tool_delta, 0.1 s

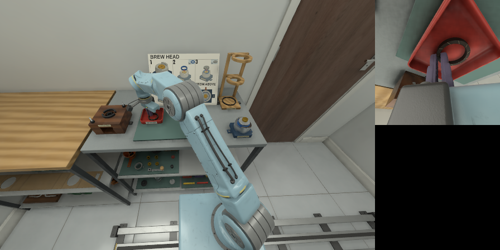R -220 483 543, -1 100 -1, 80 0 -60, 6. Base. Camera 516, 0 73 68, 100 0 0

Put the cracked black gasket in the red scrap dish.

R500500501500500500494 B500500500
